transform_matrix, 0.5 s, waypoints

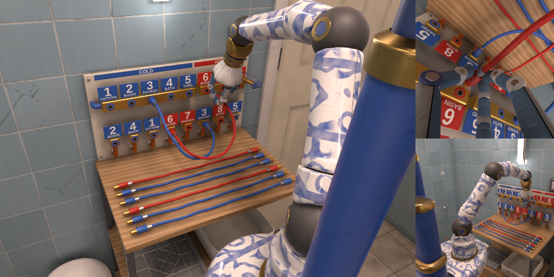R 601 -146 217, 34 4 -94, -13 99 0, 7, tips 0 -25 145, 4 1 145, -6 1 147. Base. Camera -172 389 675, 70 -46 -54, -52 -85 4
matrix: -0.932 -0.126 0.339 0.601 -0.119 0.992 0.042 -0.146 -0.341 -0.001 -0.940 0.217; gripper: 0.007; thumb: 0.000 -0.025 0.145; index: 0.004 0.001 0.145; middle: -0.006 0.001 0.147
base: 0.000 0.000 0.000

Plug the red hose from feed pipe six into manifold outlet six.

matrix: -0.932 -0.127 0.341 0.617 -0.119 0.992 0.046 -0.139 -0.344 0.003 -0.939 0.215; gripper: 0.023; thumb: 0.000 -0.006 0.137; index: -0.021 -0.013 0.124; middle: 0.022 -0.013 0.124
